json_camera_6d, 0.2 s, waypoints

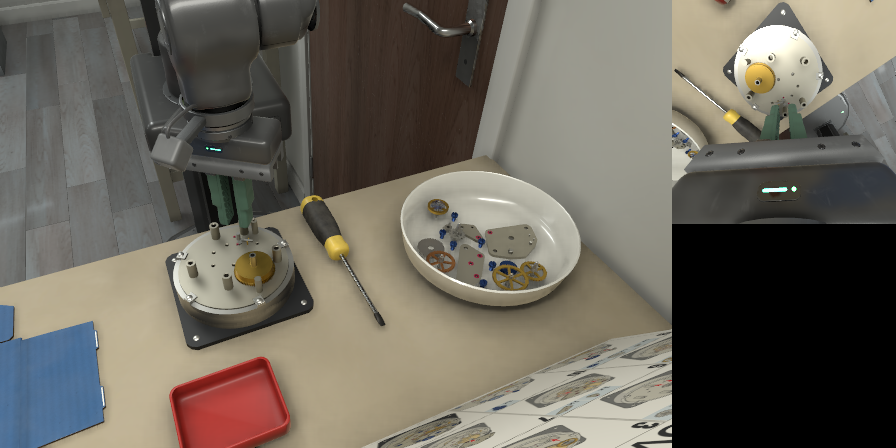R -115 -12 599, -1 73 69, -98 -15 14, 12. Camera 485, 1 -73 -69
{"arm": {"position": [-0.115, -0.012, 0.599], "rotation": [-0.207, 0.671, -0.712, -0.978, -0.150, 0.143], "gripper": 0.012}}

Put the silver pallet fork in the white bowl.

{"arm": {"position": [-0.115, -0.004, 0.607], "rotation": [-0.207, 0.672, -0.711, -0.978, -0.150, 0.143], "gripper": 0.012}}
